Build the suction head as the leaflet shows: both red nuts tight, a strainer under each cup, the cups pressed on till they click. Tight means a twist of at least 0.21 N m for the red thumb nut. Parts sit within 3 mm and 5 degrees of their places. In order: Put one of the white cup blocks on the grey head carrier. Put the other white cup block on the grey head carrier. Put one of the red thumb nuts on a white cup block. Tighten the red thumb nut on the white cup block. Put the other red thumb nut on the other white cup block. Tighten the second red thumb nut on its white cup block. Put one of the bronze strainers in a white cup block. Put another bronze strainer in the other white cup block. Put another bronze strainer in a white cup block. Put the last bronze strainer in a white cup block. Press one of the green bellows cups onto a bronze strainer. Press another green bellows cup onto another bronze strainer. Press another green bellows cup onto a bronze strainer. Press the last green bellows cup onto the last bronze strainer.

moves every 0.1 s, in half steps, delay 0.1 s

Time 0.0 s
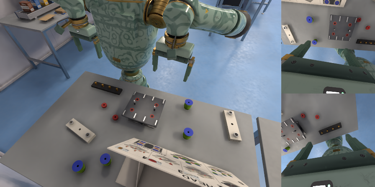C549 R440594393500600501413500550110e379529431 L526590351500600500413500550110e586560383

hold
B499502502
B498508508
B497516515
L506502500 B495523521
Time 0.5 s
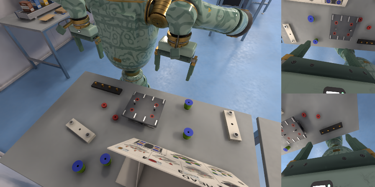C549 R443594392501600500413500549110e381529429 L530590351500600500412500548110e589560383

B492529527
B491534532
B490537536
B489539538
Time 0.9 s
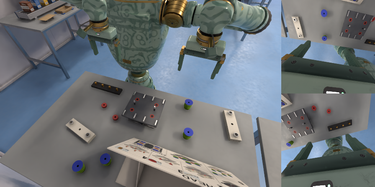C549 R464594385501600501409500541110e397530418 L554590353500600500408500540110e608560389

B490538537
R499498504 B490538536
B491534532
L499498502 B493529527
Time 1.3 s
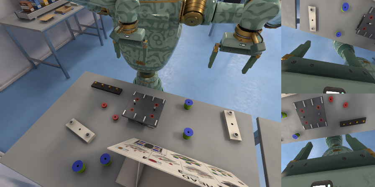C549 R488594380500600501405500531110e421529405 L581590357499600500405499531110e633560401

B494524522
B496516515
B498508508
hold
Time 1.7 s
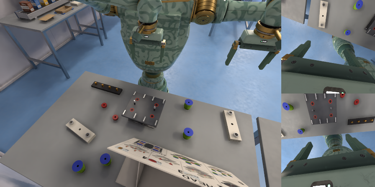C549 R505594379500600501403500525110e436529399 L600590361499600500403499524110e648560409

hold
hold
hold
hold
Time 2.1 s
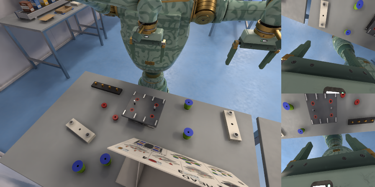C549 R506594379500600501403500524110e437529399 L600590362500600500403500524110e649560409

hold
R497500501
R490504497
R482510492500498500495
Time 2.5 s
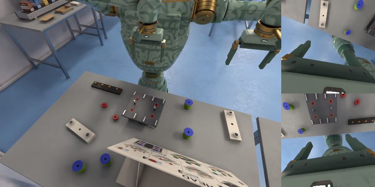C549 R505594379500600501403500524110e437529399 L600590362500600500403500524110e649560409

R464522482500494500500
R447532472500488500493
R434540467500478500500
R425544462500470500495
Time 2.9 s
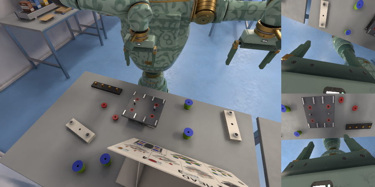C549 R498599375500600501402500519098e430535399 L600590362499600500403499524110e649560409

R423546461499466502500
R423548461499464502494
R421548460497462501500
R421546460497462501495
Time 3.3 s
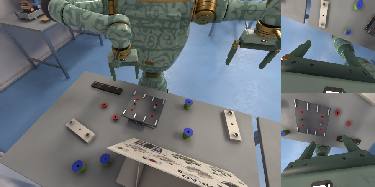C549 R479611365500600501400500490087e418547400 L600590362499600500403499524110e649560409

R423546461499464502500
R423546461499464502494
R423546461500462500500
R421546460499462502500
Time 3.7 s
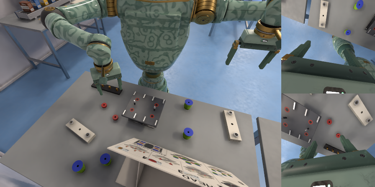C549 R462622356500600501407500462076e409560404 L600590362499600500403499524110e649560409

R422546459497464501500
R424546460497464501500
R424548460497462501500
R424548460497462501500
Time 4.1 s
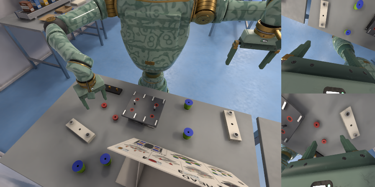C549 R445633347500600500422500437076e405570407 L600590362499600500403500524110e649560409

R424546460499466502500
R424546460500468500500
R430546461498476499500
R439542466497488501500
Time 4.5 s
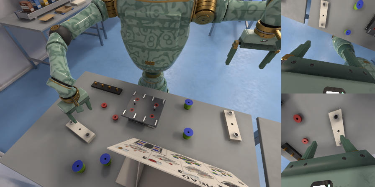C549 R430642340500600501439501421076e407579407 L600590362500600500403500524110e649560409

R456538475
R477530485
R492520489497500501500
R502512492
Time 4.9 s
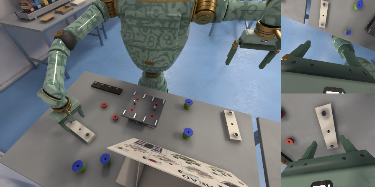C549 R419652335500600501443501418076e411584405 L600590362500600500403500524110e649560409

R505504496
R504502497
hold
hold
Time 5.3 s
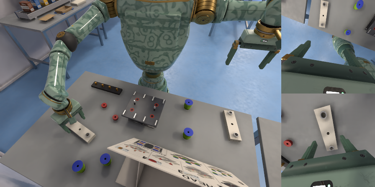C549 R420653334500600500444500417076e412585404 L600590362500600500403500524110e649560409

hold
hold
hold
R502496501
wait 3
R504506497
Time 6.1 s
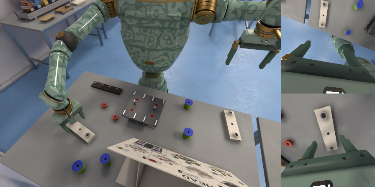C549 R420653334500600500443500418076e412585404 L600590362500600500403500524110e649560409

R507514492500500500492
R510524490
R511534488500498500492
R507534492
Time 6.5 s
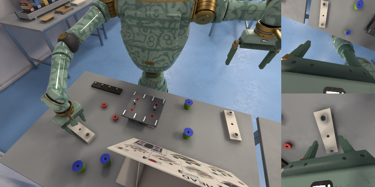C549 R421655332500600500443500418068e416586402 L600590362500600500403500524110e649560409

R503526499497500501500
R500518500
R499510502
R500504500
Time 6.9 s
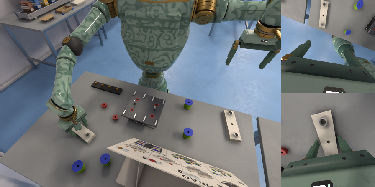C549 R422662331500600500444500417060e419589401 L600590362500600500403500524110e649560409

R500500500500500500497
hold
R500498500500500500472
hold
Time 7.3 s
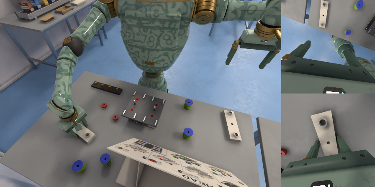C549 R422663331500600500444500417057e419590401 L600590362500600500403500524110e649560409

hold
hold
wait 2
R499484502 L502508497
R501468503 L504520493500500500491
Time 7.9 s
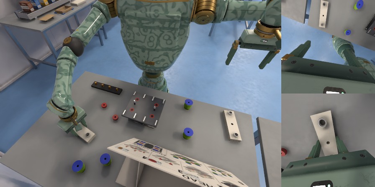C549 R422663331500600500444500417047e419590401 L600590362500600500403500524110e649560409

R515458506500502500500 L505538487
R533456514500506500500 L509554480500500500491
R553452523500522500500 L514570471498498499500
R575450531501540498500 L514580467497498501491
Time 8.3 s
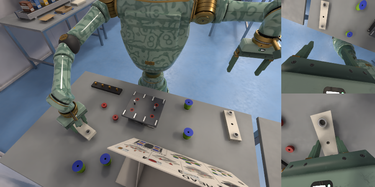C549 R426655332500600499442499418047e415586403 L601598359500600501403499524092e649562409

R585450536501556498500 L514586467497498501500
R587450537501564498500 L515584465498498499493
R590450537503566499500 L515584465498498499500
R591450538502566497500e510452483 L515586465497498501500e493508480
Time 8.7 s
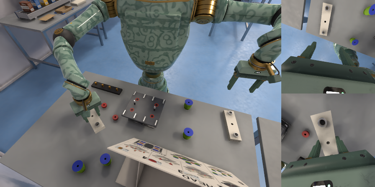C549 R443644340499600498415499447047e411581404 L604617351500600501402500522076e649563408

R591452538502566497500 L515586465497498501500e489510478
R593456539501568498500 L514586467e484508471
R594464537501568498500 L511578467497498501500
R596472538501564498500 L510572474
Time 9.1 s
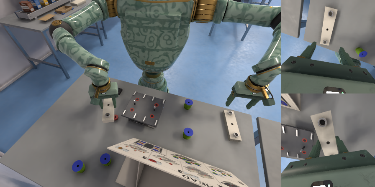C549 R463634348499600499400499495047e414570400 L607636343500600501402500520076e646564401

R593482539501552498500 L508556482
R589494538501536498500 L504540489
R567504528501518498500 L501524494
R543510517 L497512496e497508496
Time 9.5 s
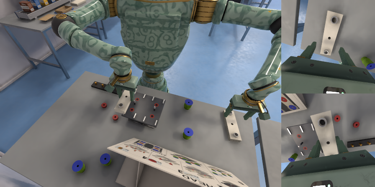C549 R483631356500600500406500534047e423563395 L609649338500600501402500519076e643565395

R520514509 L499506497e500506500
R505514503 L501504498e500502500
R500508500 Le500500500
R499506502
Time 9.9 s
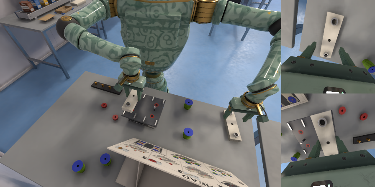C549 R489634358500600500407500537047e427565393 L609652337500600500402500519076e642567394

R499504502
hold
hold
hold
hold
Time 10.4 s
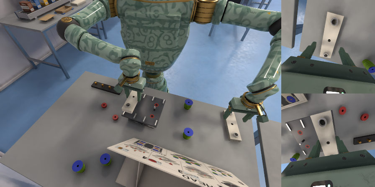C549 R489635358500600500407500537047e427566393 L609652337500600500402500519076e642567394

hold
L501498503
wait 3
R503500499
R504502497501500503500
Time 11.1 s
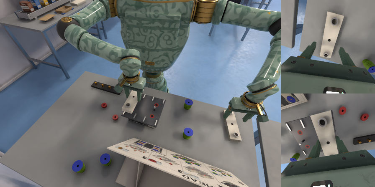C549 R489635358500600500407500537047e427566393 L609652337500600500402500519076e642567395

R504504497500500504500
R503506499
R500508500
R499508502
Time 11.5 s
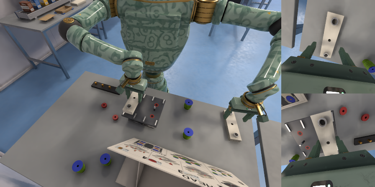C549 R490637357498600500407498537047e429566392 L609652337500600500402500519076e642567395

R499510502
R500510500
R500508500
R500508500
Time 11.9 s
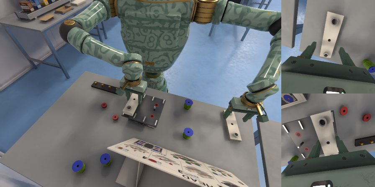C549 R489639357498600500407498537047e429568392 L609652337500600500402500519076e642567395

R499508502
R501510503
R501510503
R500508500
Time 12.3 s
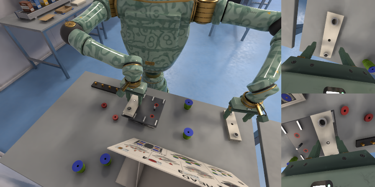C549 R490642357498600500407498537047e429569392 L609652337500600500402500519076e642567395

R500508500
R500510500
R499510502
R499506502
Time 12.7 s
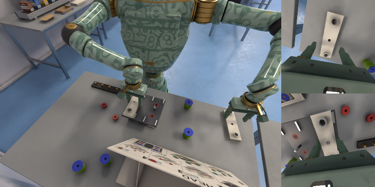C549 R490644357498600500407498537047e430571392 L609652337500600500402500519076e642567395

hold
R500502500
L500498500
hold
L497502496
L495512488
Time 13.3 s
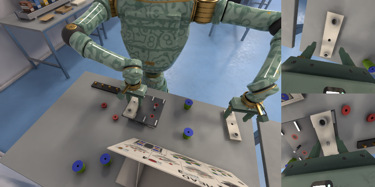C549 R490645357499600500407499536047e429572392 L609651337500600500402500519076e642567395

L495524484500498500487
L496534486
L498536492498500499488
L497528496
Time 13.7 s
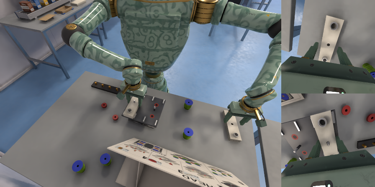C549 R490645357499600500407499536047e429572392 L608655335500600500402500518062e639568390

L498514499
L500504500
hold
hold
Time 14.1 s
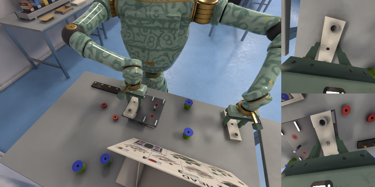C549 R490645357499600500407499536047e429572392 L608661334500600500402500518058e638569389

R499502502499502502515 L500500500500498500473
hold
L500500500500500500500
hold
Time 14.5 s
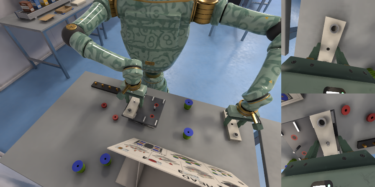C549 R489645357498600500407498537062e430572392 L608661334500600500402500517047e638569389

hold
hold
R502474501 L501484503
R500450500 L497468501
R494440503 L483462502
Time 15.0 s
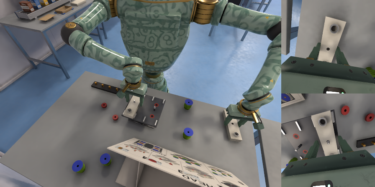C549 R490641357498600500407498537062e430570392 L608659334500600500402500517047e639569389

R484442507500494500497 L467464506
R459460511501474498500 L440466510500502500500
R437482517502450501497 L417468513500504500500
R429504520502434501500 L403468514500506500500
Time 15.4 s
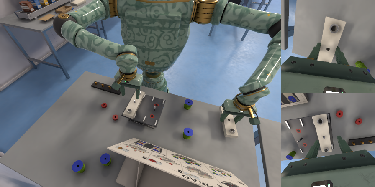C549 R483631359499600500403499524056e424563394 L598651335500600499402500518047e638566389

R432520519500426500497 L402470516502508501500
R435532518500424500500e445550540 L402470516501508503500e459480459
R438536516502424501500 L402470516501508503500
R440540517502422501500 L403472517500508500500
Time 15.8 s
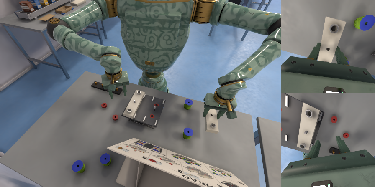C549 R469636363500600499405499469053e411570403 L577645338500600500403500524047e631563381

R441542515499422502500 L402472516500508500500
R443542516499424502500 L404472515502506501500
R443542516502426501500 L404470515499508502500
R443544516502438501500 L402470516499508502500
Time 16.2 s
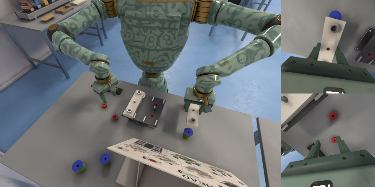C549 R457644366500600499433499426053e402580412 L558640341501600500404501528047e618559371

R447544516499458502500 L404472515500508500500
R461540512499476502500 L404472515502508501500
R478532506 L406472516501506503500
R492522502 L409474515499504502500
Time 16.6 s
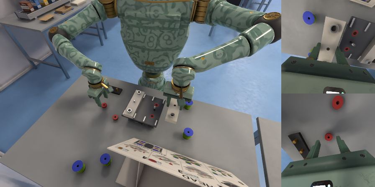C549 R446655369500600500463500407053e397586420 L533633345501600500406500535047e602555363

R501512498 L417478513500504500500
R503506499 L435488509
R503502499 L459498507
R503500499 L482506504499500502500e480500498
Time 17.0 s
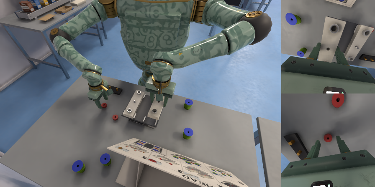C549 R445658369500600500463500407053e397588421 L517630347501600500407501537047e585553359

L496510503e496500500
L502510501
L502508501
L500504500
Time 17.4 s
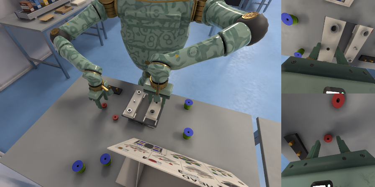C549 R446658368500600500463500407053e398588420 L516632347500600500407500537047e583553359

hold
hold
L499498502
L496500500
L491500500498498499500
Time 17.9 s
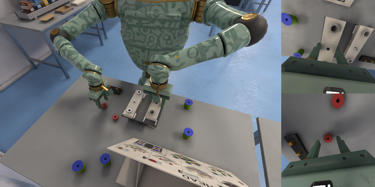C549 R446658368500600500463499407053e398588420 L515633347500600500407500537047e583554359

L490502501
L495504502
L500508500
L502510501
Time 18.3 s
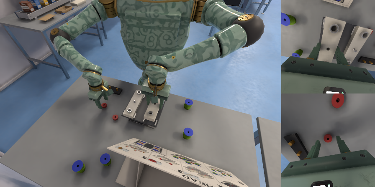C549 R445658368500600500463499407053e398588420 L514634347501600499407501536047e581554359

L501510503
L501508503
L502508501
L502510501
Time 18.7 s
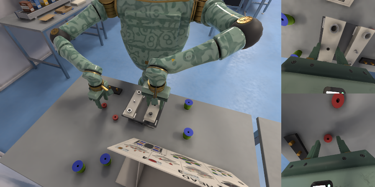C549 R445658368500600500463499407053e398588420 L514637347501600499407501536047e580556358

L500510500
L500508500
L501508503
L501510503
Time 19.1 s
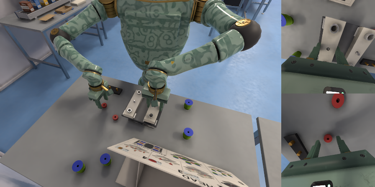C549 R445658368500600500463499407053e398588420 L514639347501600499407501536047e580558358

L499510502
L500508500
L502508501
L501508503
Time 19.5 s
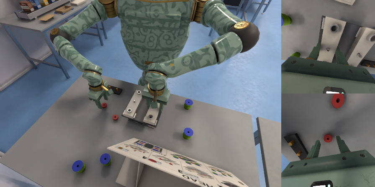C549 R445658368500600500463499407053e398588420 L514642347501600499407501536047e580559358

L499508502
hold
hold
R500508500501500498497
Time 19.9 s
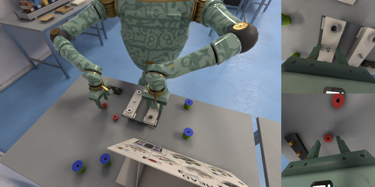C549 R446658368500600500463499407053e398588420 L514643347501600499407501536047e579560358

R500516500
R500522500500500500492
R502524501500500500489
R501518503
